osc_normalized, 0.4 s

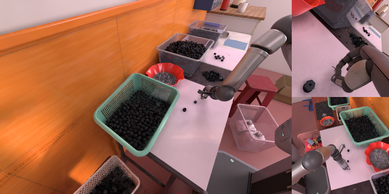R 445 -125 22, 30 -7 -95, 22 -96 14, 0, tips 15 33 90, 16 42 92, 5 38 53, -8 36 47. Camera 410 498 556, 40 -58 -71, -82 -57 0

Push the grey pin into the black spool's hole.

[0.013, 0.026, 0.021, -0.133, 0.132, 0.404, 1.00, 0.000, 0.000, 0.000, 0.000, 0.000, 0.000, 0.000, 0.000, 0.000, 0.000, 0.000, 0.000]
